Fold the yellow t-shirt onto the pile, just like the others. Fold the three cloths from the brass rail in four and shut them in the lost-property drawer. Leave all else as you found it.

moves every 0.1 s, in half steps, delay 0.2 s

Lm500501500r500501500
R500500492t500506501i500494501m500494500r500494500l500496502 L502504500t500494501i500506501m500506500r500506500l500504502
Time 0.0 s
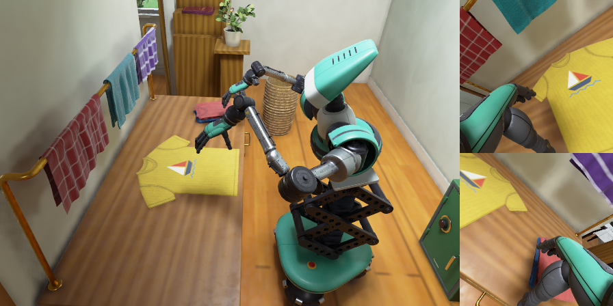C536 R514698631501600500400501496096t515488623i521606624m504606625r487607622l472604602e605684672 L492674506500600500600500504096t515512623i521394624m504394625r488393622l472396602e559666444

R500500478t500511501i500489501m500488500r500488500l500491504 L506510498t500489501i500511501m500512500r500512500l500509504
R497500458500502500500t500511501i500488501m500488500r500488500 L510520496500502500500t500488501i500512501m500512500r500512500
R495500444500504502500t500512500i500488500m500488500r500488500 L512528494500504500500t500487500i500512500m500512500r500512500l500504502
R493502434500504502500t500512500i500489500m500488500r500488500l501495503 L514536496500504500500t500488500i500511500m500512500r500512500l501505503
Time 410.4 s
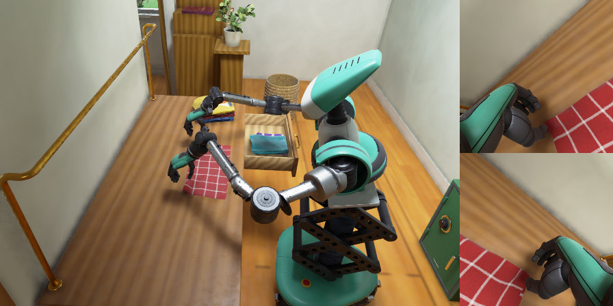C536 R466710582504600499400504507031t515524624i521570625m504570625r487570622l473573609e561688616 L460708503504600500600496492032t515477624i521430625m504430626r488430621l473428609e534679434

R520498494500486500500 L500498502500512500500
R530496490500478500500 L502496504500518500500t500504500r500496500
R536496487500474502500 L502498506500522502500
R542496483500470502500 L502496510502526502500
R546498481500466500500 L502498512502530502500
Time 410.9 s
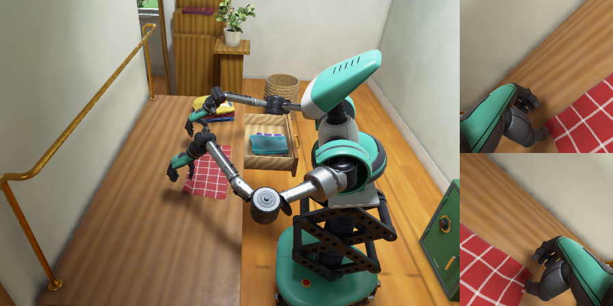C536 R470709580503600500400503497041t515519624i521575625m504575625r487575622l473577609e564689619 L460708503504600499599496483041t515481624i521426625m504425626r488425622l473423609e534680434

R544496479498464500500 L502498516502530502500e502496496
R542498479498464500500 L504498516500530502500
R540498479498466502500 L504496518500530502500
R540500477500466502500 L504498520502530500500
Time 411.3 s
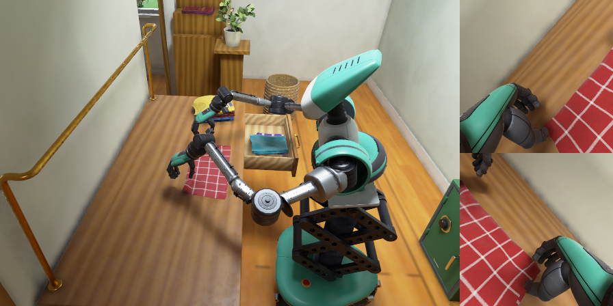C536 R479709576502600500404502473041t515519624i521575625m504575625r487575622l473577609e569691624 L461708506502600500593498463042t515482624i521425625m504425626r488425622l473423609e535679433

R536498475500466500500 L502500520502530500500
R532500474500466500500 L502500520502530502500
R528500474498466500500e506500506 L504500522500532502500
R528500474498466500500 L504498524500530502500
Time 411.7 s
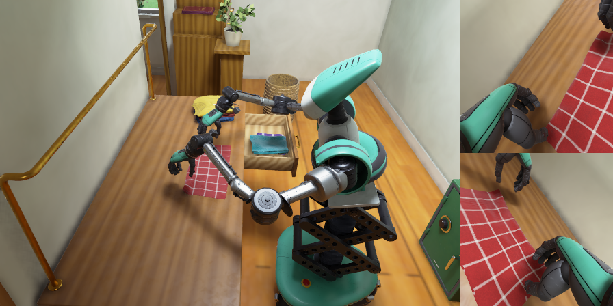C536 R487709571501600501413501451041t515519624i521575625m504575625r487575622l473577609e572692626 L461707510501600500583499444042t515482624i521425625m504425626r488425622l473423609e534680434

R524498474500466500500 L504498526502532502500
R522500472500468500500 L504500526502534500500
R520502470500470500500 L504504528500534500500
R520504470500470500500 L504504530500534500500
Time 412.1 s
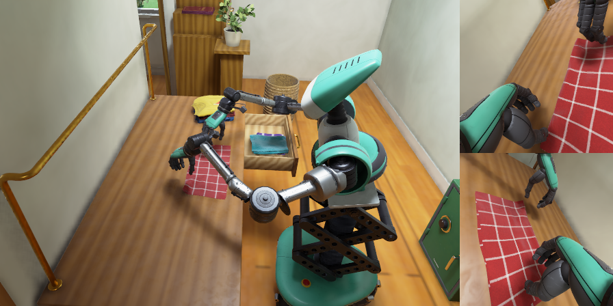C536 R492709566500600500427500431041t515519624i521575625m504575625r487575622l473577609e572693626 L462707515500600500568500427042t515482624i521425625m504425626r488425622l473423609e533681438

R520506468500470500500 L506504534500534500500
R520508466500470500500 L507506538500534500500
R520510466500470498500 L507508540500534500500
R518510466500470498500 L507510542500534500500
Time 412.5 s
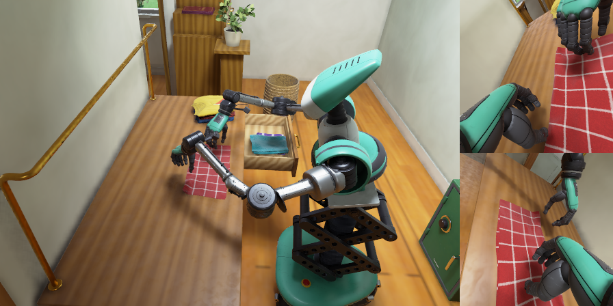C536 R496710559500600500444500417041t515519624i521575625m504575625r487575622l473577609e570694623 L463708521500600500548500413042t515482624i521425625m504425626r488425622l473423609e531682444

R515510464500470500500 L507510544500534500500
R513512462500470500500 L507510546500534500500
R513514462500470500500 L509512548500534500500
R511514460500470500500 L509514550500534500500
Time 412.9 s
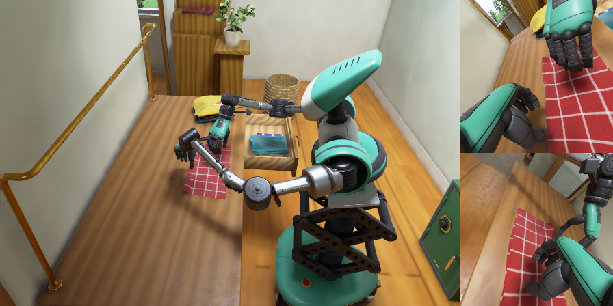C536 R499712552500600501463500407041t515519624i521575625m504575625r487575622l473577609e567695619 L465711530500600500526500403042t515482624i521425625m504425626r488425622l473423609e529682454

R507514462500472500500 L507514548500532500500
R505512464500474500500 L507512544500530502500
R504510472500480500500 L505508536500524502500
R504506478500486500500 L504506528500518500500
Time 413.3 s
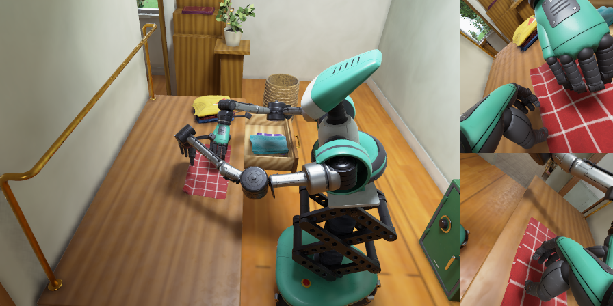C536 R501715544500600501482501402041t515519624i521575625m504575625r487575622l473577609e563696614 L466714540501600499502499400042t515482624i521425625m504425626r488425622l473423609e528680467

R502504488500492500500 L502504516500510500500
hold
hold
hold
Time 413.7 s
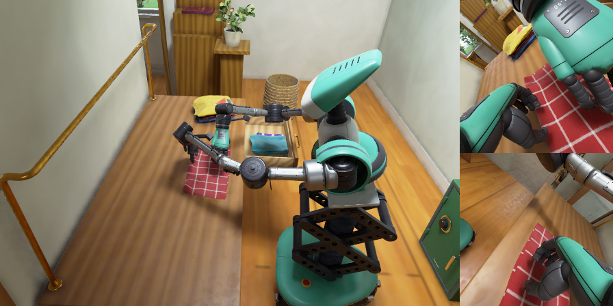C536 R501716541500600501492501400041t515519624i521575625m504575625r487575622l473577609e562697611 L467715545500600499491499400042t515482624i521425625m504425626r488425622l473423609e528679473

R502514496 L500514496
R502528494 L500528492
R502536492 L498536492
R500532494 L498532492e500510492
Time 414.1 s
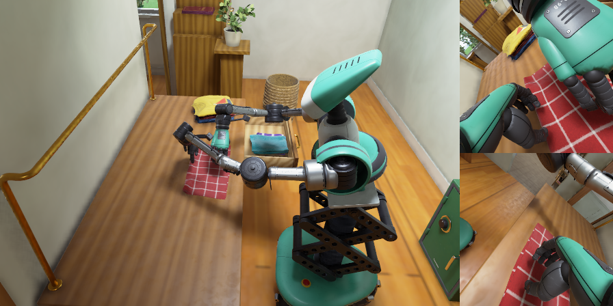C536 R501718540500600501492501400041t515519624i521575625m504575625r487575622l473577609e562698611 L467717544500600499491499400042t515482624i521425625m504425626r488425622l473423609e528680473

R502528496 L500526496e500506494
R502520498 L500520498
R502514500 L500514502
R500512500 L502512500
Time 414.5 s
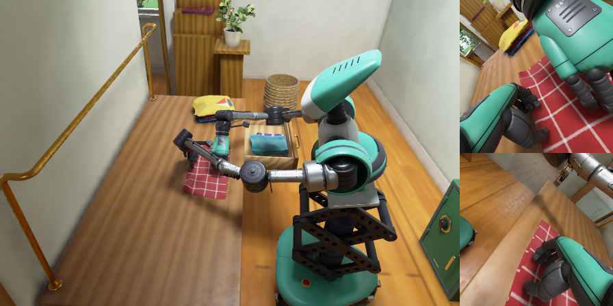C536 R501725539500600500491501400041t515519624i521575625m504575625r487575622l473577609e564700611 L466723543500600500491500400042t515482624i521425625m504425626r488425622l473423609e528682472

hold
R500504500 Li500499500
hold
hold
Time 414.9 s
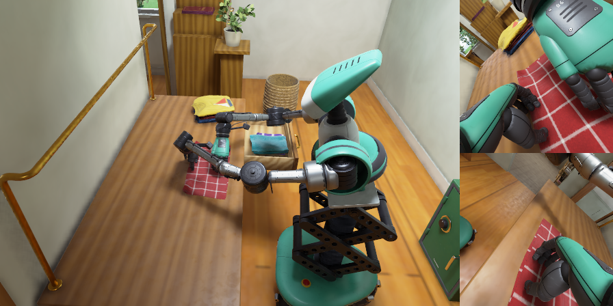C536 R501726539500600500491500400041t515518624i521575625m504575625r487575622l473577609e564701611 L466725543500600500491500400041t515482624i521425625m504425625r488425622l473423609e528683472

Rt500504500i500498500m500497500r500497500l500498500 Lt500497500i500502500m500503500r500503500l500503500
Rt500506500i500496500m500495500r500495500l500496500 Lt500495500i500505500m500505500r500505500l500505500
Rm500495500r500495500l500496500 Lr500505500l500505500
Rt500505500i500496500m500495500r500495500l500495500 Lt500496500i500505500m500505500r500505500l500505500
Rt500505500i500496500m500495500r500495500l500495500 Lt500496500i500505500m500505500r500505500l500505500
Ri500496500m500495500r500495500l500495500 Li500505500m500505500r500505500l500505500
